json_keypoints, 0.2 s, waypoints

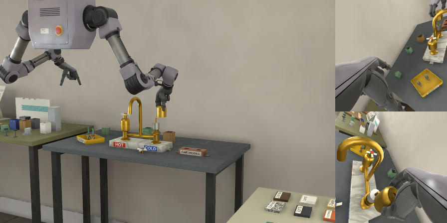R 434 -320 240, 0 0 -100, 67 75 0, 47, tips 14 15 124, 23 76 125, 5 77 125, -12 42 56, -28 40 51. L 414 304 358, 0 0 -100, -85 53 0, 71, tips 15 12 123, 26 -105 125, 5 -44 74, -11 -40 66, -27 -38 59. Base. Camera -1669 -1419 561, 88 45 -14, 45 -89 0
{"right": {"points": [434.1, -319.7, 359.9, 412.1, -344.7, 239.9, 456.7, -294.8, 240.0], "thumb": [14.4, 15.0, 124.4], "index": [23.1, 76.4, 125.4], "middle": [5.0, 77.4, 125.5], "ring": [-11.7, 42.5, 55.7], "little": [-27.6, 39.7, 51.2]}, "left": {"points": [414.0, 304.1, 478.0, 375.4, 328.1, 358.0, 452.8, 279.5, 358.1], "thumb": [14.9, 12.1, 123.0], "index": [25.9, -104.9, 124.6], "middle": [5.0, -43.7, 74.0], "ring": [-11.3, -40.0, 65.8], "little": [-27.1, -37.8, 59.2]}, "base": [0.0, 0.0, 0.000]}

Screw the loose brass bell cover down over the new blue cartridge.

{"right": {"points": [434.9, -295.8, 356.4, 417.9, -315.2, 236.3, 452.5, -276.4, 236.4], "thumb": [16.8, 41.6, 118.8], "index": [22.2, 62.9, 123.2], "middle": [5.0, 63.7, 122.0], "ring": [-11.6, 42.1, 56.0], "little": [-27.4, 39.7, 51.1]}, "left": {"points": [414.1, 304.4, 478.2, 375.5, 328.5, 358.2, 452.9, 279.9, 358.3], "thumb": [15.0, 12.7, 123.4], "index": [26.1, -104.9, 124.9], "middle": [5.0, -43.3, 73.9], "ring": [-11.4, -40.0, 65.9], "little": [-27.4, -37.7, 59.3]}, "base": [-0.1, 0.0, 0.000]}
